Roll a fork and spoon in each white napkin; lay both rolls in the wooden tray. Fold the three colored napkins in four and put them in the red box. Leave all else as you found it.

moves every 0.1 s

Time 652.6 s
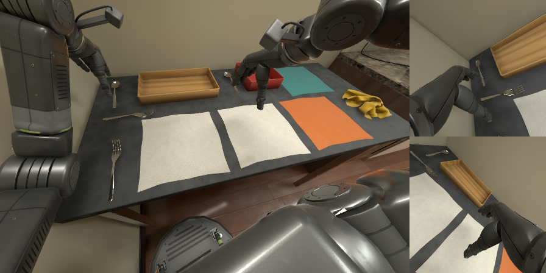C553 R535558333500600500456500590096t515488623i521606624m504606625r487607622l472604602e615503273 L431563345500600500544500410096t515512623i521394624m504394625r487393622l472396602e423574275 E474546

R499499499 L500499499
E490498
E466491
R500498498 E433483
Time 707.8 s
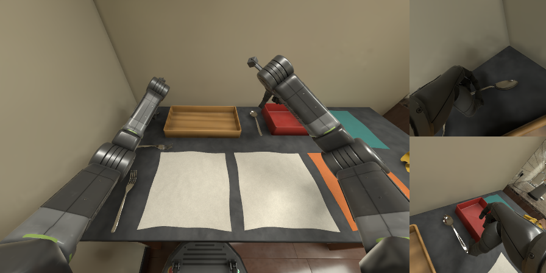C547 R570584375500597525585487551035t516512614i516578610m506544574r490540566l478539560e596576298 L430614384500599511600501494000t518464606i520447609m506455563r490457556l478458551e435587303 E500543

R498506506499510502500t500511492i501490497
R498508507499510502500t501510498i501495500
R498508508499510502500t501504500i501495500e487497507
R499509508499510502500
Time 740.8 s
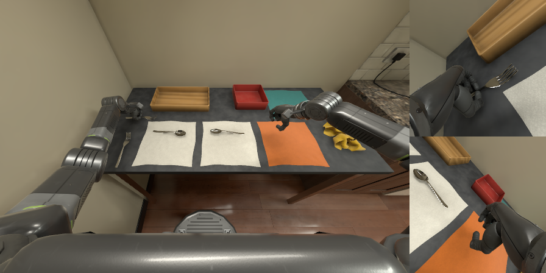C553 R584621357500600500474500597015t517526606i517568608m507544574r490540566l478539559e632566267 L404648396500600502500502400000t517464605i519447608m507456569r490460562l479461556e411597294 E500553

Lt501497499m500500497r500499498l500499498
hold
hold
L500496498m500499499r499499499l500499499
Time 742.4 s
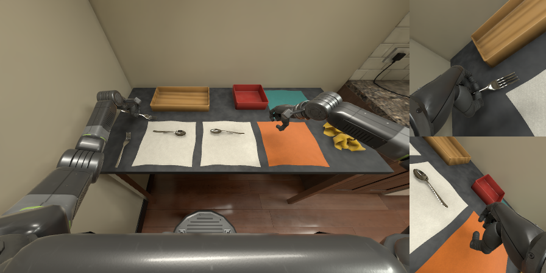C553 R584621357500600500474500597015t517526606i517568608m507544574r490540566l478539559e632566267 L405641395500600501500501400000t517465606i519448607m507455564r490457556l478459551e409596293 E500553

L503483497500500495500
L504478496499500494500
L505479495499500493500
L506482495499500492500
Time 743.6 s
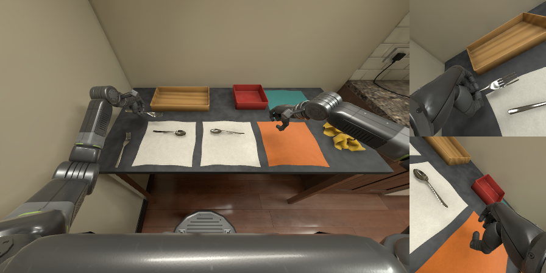C553 R584621357500600500474500597015t517526606i517568608m507544574r490540566l478539559e632566267 L420628384519598500501500400000t517465606i519448607m507455564r490457556l478459551e406602285 E500553

L527496478500501496500
L529498478500501496500
L529498479500500497500
L528498481500500497500
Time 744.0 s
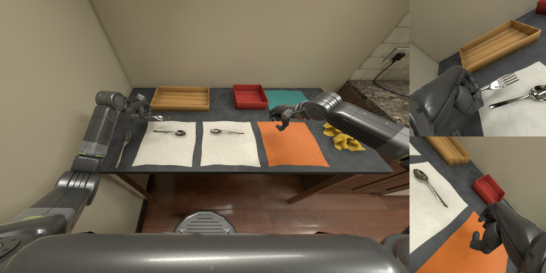C553 R584621358500600500474500597015t517526606i517568608m507544574r490540566l478539559e632566267 L432627376523597501501501400000t517465606i519448607m507455564r490457556l478459551e406607280 E500553

L526498482499500497500
L524499484499501497500
L522499486
L521500487500502499500
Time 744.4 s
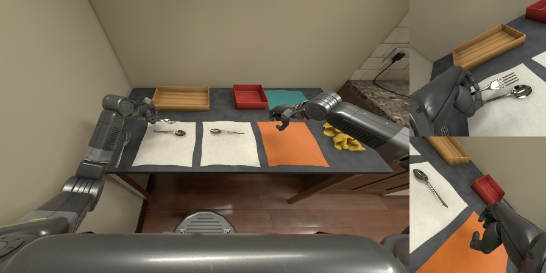C553 R584621358500600500474500597015t517526606i517568608m507544574r490540566l478539559e631566267 L441627370526597500500500400000t517465606i519448607m507455564r490457556l478459551e408611277 E500553

L520500488t502494497i501503499m500500499l501499500
L518500490501502500500
L517501491
L516501491
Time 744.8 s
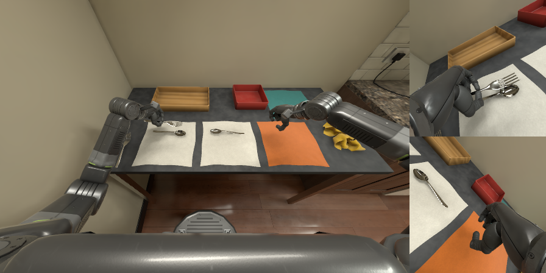C553 R584621358500600500474500597015t517526606i517568608m507544574r490540566l478539559e631566267 L449628367526597500498501400000t518464606i520448608m507455563r490457556l478458551e410613275 E500553

L516501492500501500500
L509500494
L503499497
hold
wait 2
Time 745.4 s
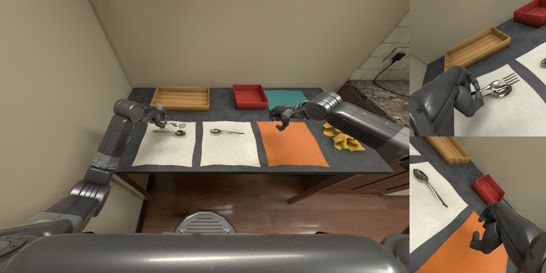C553 R583621358500600500474500597015t517526606i517568608m507544574r490540566l478539559e631566267 L452628365526597500497501400000t518464606i520448608m507455563r490457556l478458551e411614275 E500553

hold
L499499500
hold
L499499499
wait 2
L498503499500499499500
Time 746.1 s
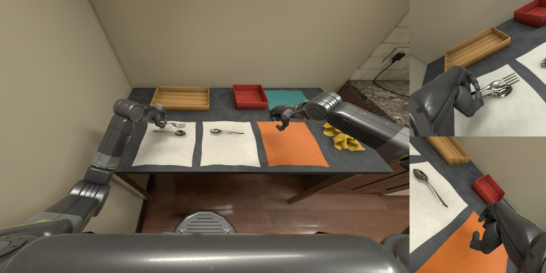C553 R584621358500600500474500597015t517526606i517568608m507544574r490540566l478539559e631566267 L452628365526597500497501400000t518464606i520448608m507455563r490457556l478458551e411614275 E500553

L498507499
L498512499500498498500
L498513500500498498500
L498514499499498497500
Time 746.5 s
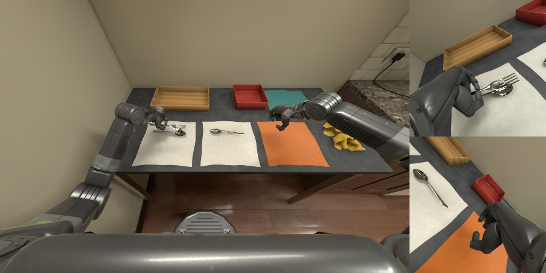C553 R584621358500600500474500597015t517526606i517568608m507544574r490540566l478539559e631566267 L452632365528596500499500400000t518464606i520448608m507455563r490457556l478458551e412616273 E500553

L498514499499498497500
L498512499500498498500
L498510499500498499500
L498506499500499499500
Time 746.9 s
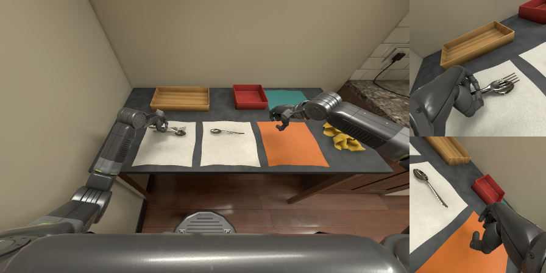C553 R584621358500600500474500597015t517526606i517568608m507544574r490540566l478539559e631566267 L451637365530595500502500400000t518464606i520448608m507455563r490457556l478458551e412617270 E500553

hold
hold
hold
L500500499
L499502499
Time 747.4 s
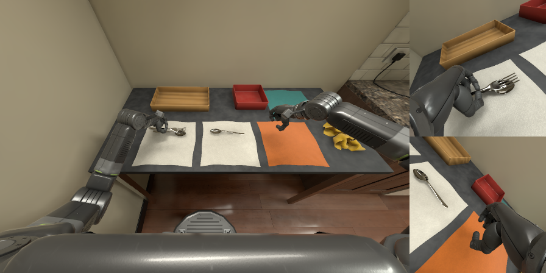C553 R584621358500600500474500597015t517526606i517568608m507544574r490540566l478539559e631566267 L451638365531595500502499400000t518464606i520448608m507455563r490457556l478458551e412618270 E500553

L499504499
L499505499
L499505499
L499505499
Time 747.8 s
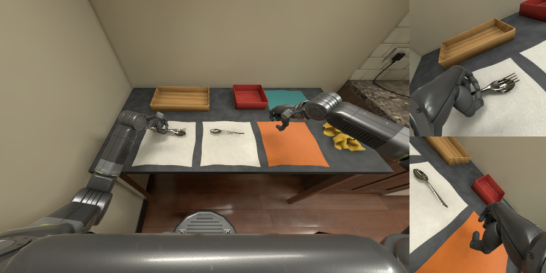C553 R584621358500600500474500597015t517526606i517568608m507544574r490540566l478539559e631566267 L451641365531595500502499400000t518464606i520448608m507455563r490457556l478458551e413618269 E500553

L499505499
L499505499
L499506499
L499505499
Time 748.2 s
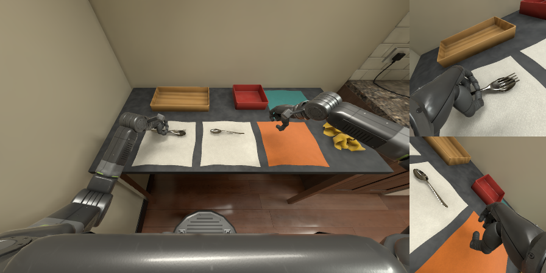C553 R584621358500600500474500597015t517526606i517568608m507544574r490540566l478539559e631566267 L451643365531595500502499400000t518464606i520448608m507455563r490457556l478458551e413618269 E500553

L499504499
hold
hold
hold
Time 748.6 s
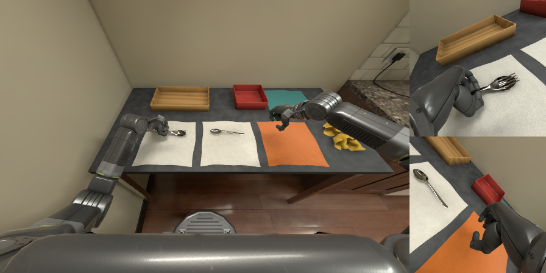C553 R584621358500600500474500597015t517526606i517568608m507544574r490540566l478539559e631566267 L451644365531595500502499400000t518464606i520448608m507455563r490457556l478458551e413619268 E500553

Lt501496498i500503499
Lt500499499i500501499
Lt500501500i500499500
Lt500502500
